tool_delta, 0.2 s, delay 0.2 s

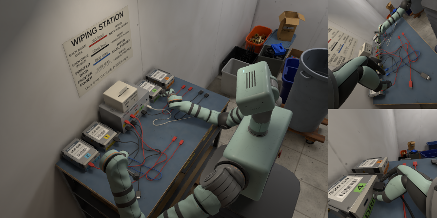R -12 1089 1202, -71 51 48, 58 3 81, 19, tips 12 18 104, 13 63 105, 6 36 59. L -165 899 560, -17 99 2, -13 0 -99, 11, tips 13 -23 104, 13 -56 105, 5 -37 62. Base. Camera 1132, 0 71 70, 100 0 0

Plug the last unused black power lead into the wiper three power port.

R506500486502499499499t500499500i499498500m500500503 L500500500t500500500i500500500m500500500 B500500500
